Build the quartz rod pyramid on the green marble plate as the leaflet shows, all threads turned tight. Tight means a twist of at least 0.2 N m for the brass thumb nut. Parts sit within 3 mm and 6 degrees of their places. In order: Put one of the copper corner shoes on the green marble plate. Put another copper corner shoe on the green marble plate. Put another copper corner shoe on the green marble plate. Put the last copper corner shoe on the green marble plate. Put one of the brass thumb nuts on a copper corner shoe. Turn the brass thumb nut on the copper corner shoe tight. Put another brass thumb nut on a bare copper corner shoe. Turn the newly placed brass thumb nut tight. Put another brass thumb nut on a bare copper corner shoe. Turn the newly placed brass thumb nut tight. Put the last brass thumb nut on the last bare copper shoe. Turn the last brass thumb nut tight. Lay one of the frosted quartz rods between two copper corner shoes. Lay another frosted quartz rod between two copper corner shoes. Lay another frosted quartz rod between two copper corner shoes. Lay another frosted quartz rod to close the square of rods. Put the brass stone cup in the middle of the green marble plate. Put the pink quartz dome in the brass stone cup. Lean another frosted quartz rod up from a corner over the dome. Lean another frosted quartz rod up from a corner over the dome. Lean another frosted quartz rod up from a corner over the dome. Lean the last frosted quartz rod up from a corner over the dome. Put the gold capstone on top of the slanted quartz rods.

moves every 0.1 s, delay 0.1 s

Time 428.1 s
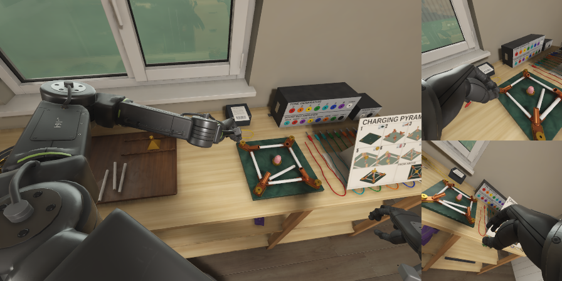C549 R604628286503597526517474595019t513524604i520555606m505556605r492534556l482533550e623565184 L523622355551586504488512401000t513465605i520458605m506458605r492465551l482466547e426567330 E532548

R477573498484502502500 L448521490524518524500
R478568498485502502500 L452521490522517523500
R481561498486502502500e498526538 L457520491518516522500
R485550498489501501500 L464518493514513518500
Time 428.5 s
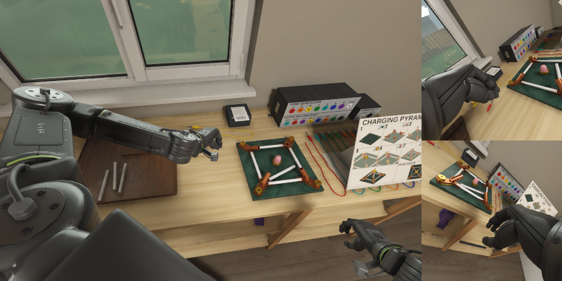C549 R597650286501600509520491598019t513523604i520555606m505556605r492534556l482533550e624574197 L506629353530593520465530411000t513465605i520458605m506458605r492465551l482466547e415567323 E532548

R488540498492501501500 L472514495511510514500
R492528499 L480511496507506509500
R494519499 L487509496
R497510499499500500500
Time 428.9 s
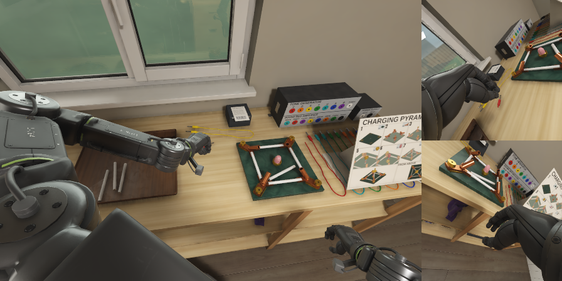C549 R594663285500600501521499598019t513523604i520555606m505556605r492534556l482533550e623580205 L497633352519594528451534420000t513465605i520458605m506458605r492465551l482466547e410567319 E532548

L496503498
hold
hold
hold
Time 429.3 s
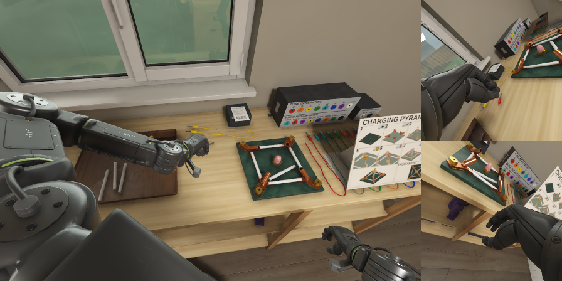C549 R593665285500600500521500598019t513523604i520555606m505556605r492534556l482533550e622582206 L496635351518594529450534420000t513465605i520458605m506458605r492465551l482466547e409567318 E532548

hold
hold
hold
R501500499 L501499499
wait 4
E491505
E468519
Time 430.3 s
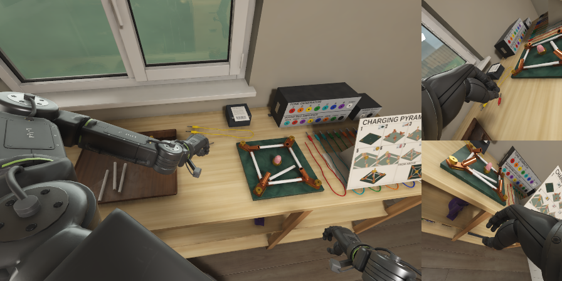C549 R593665285500600500521500598019t513523604i520555606m505556605r492534556l482533550e622582206 L496634351518594529450534420000t513465605i520458605m506458605r492465551l482466547e409567318 E532548

E441535
E424546
E429543
hold
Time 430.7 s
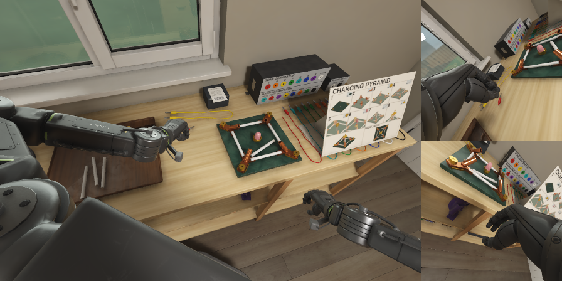C555 R582663302500600500502500600019t513523604i520555606m505556605r492534556l482533550e625580230 L474632349512594532466534412000t513465605i520458605m506458605r492465551l482466547e394565300 E521554

hold
hold
hold
hold
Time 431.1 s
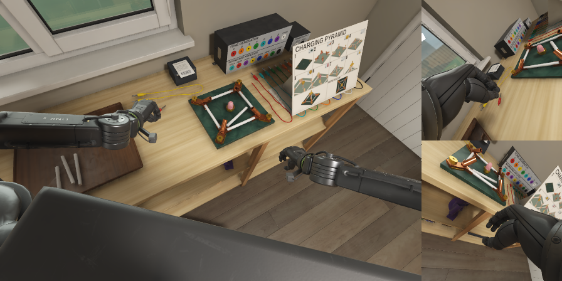C561 R569661315500600500486500599019t513523604i520555606m505556605r492534556l482533550e623578250 L456630344507594533480534408000t513465605i520458605m506458605r492465551l482466547e384563283 E512560

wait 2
B501499502
B505495514
B512489532
R501500500 B519482549
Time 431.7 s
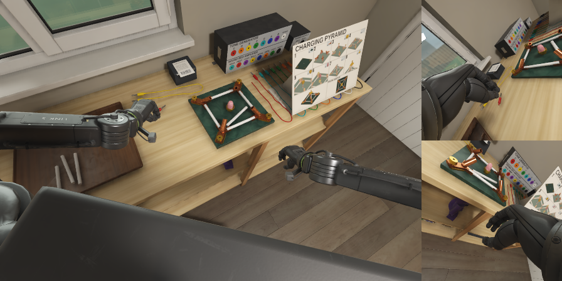C561 R569661315500600500486500599019t513523604i520555606m505556605r492534556l482533550e624578254 L456630344507594533481534408000t513465605i520458605m506458605r492465551l482466547e385563283 E512560

B522479558
B522479559
B519482550
B513488534
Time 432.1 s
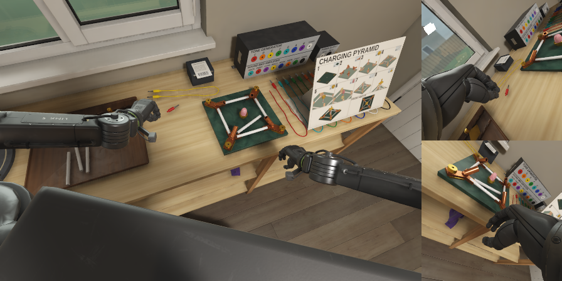C561 R569661315500600500486500599019t513523604i520555606m505556605r492534556l482533550e622578250 L455631344507594533480534408000t513465605i520458605m506458605r492465551l482466547e384563283 E512560

B506495516
B505495514
B509489528
B515481547
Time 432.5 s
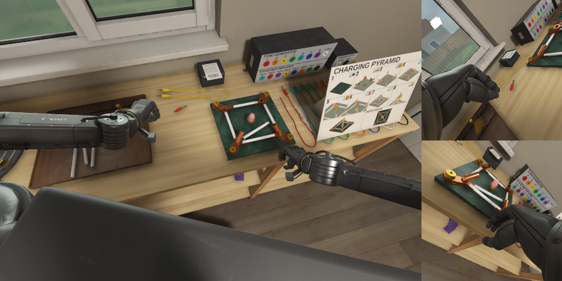C561 R569661314500600500486500599019t513523604i520555606m505556605r492534556l482533550e623578250 L455630344507594533481534408000t513465605i520458605m506458605r492465551l482466547e384563283 E512560

B519476557
B520476558
B518479551
B513485537
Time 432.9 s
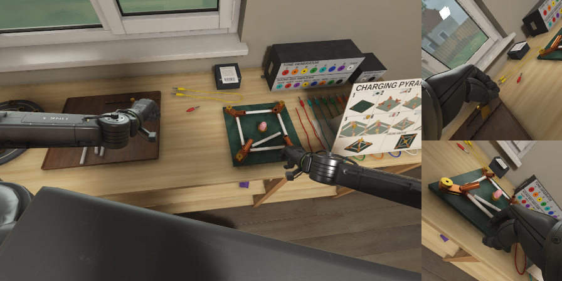C561 R569661315500600500486500599019t513523604i520555606m505556605r492534556l482533550e622578251 L455630344507594533480534408000t513465605i520458605m506458605r492465551l482466547e384563283 E512560

B506492519
B504494514
B507489525
B513480543
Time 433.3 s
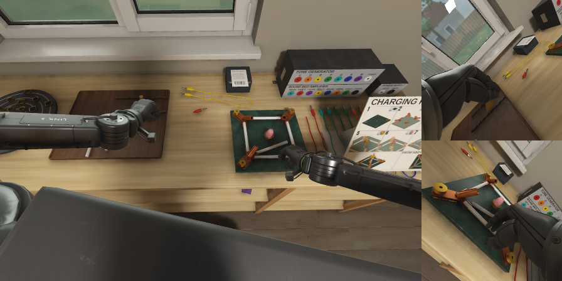C561 R569661314500600500486500599019t513523604i520555606m505556605r492534556l482533550e623578250 L455630344507594533481534408000t513465605i520458605m506458605r492465551l482466547e384563282 E512560

B517474555
B519472559
B517475554
B513481541
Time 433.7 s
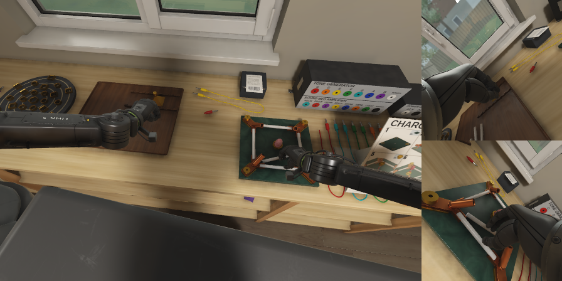C561 R569661315500600500486500599019t513523604i520555606m505556605r492534556l482533550e623578251 L455630344507594533480534408000t513465605i520458605m506458605r492465551l482466547e384563283 E512560

B507490522
hold
hold
hold
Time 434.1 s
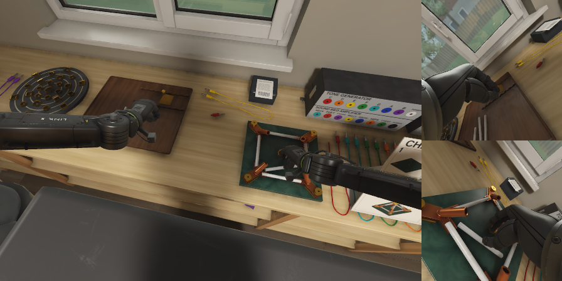C561 R569661314500600500486500599019t513523604i520555606m505556605r492534556l482533550e622578250 L455630344507594533480534408000t513465605i520458605m506458605r492465551l482466547e383563282 E512560

hold
hold
R500508499
R498515497500501500500
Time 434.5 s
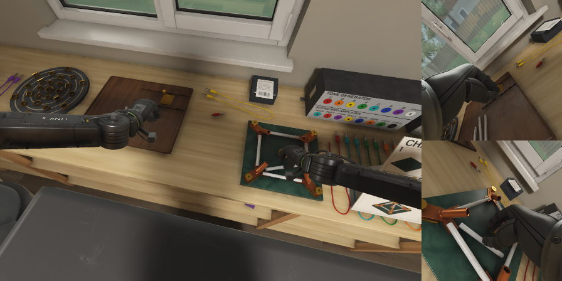C561 R569661315500600500486500599019t513523604i520555606m505556605r492534556l482533550e623578251 L455630344507594533481534408000t513465605i520458605m506458605r492465551l482466547e384563283 E512560

R497523496
R498525497
R499523498
R500518499t500503500i500496500m500498500
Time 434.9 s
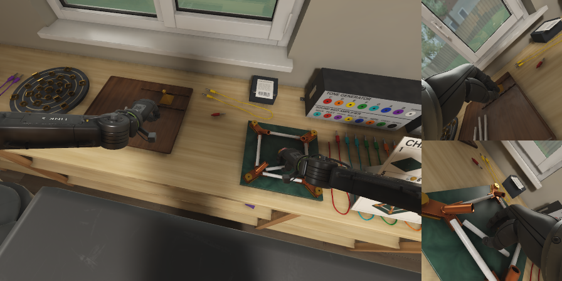C561 R569666314500600500487500599019t513523604i520555606m505556605r492534556l482533550e622581251 L455630344507594533481534408000t513465605i520458605m506458605r492465551l482466547e384563283 E512560

R500511500t500505500i500494500m500495500
R500506499i500494500
Rt500505500i500494500m500495500
R500501499t500504500i500494500m500495500
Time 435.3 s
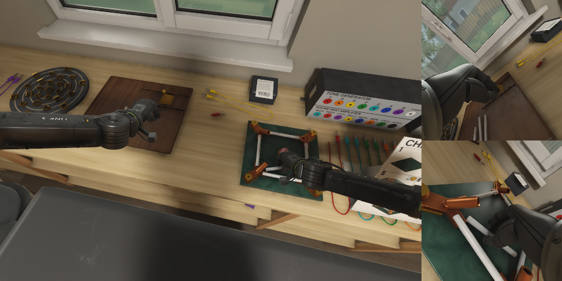C561 R568671314500600500487500599012t513527605i520551606m505552605r492534556l482533550e620584251 L455630344507594533481534408000t513465605i520458605m506458605r492465551l482466547e384563283 E512560

Rt500499500i500498499m500495500
Rt500502499i500496499m500499500
Rt500508497i499495498m500499498r500500499l501500499
Rt501511497m500499498r500500497l501500498
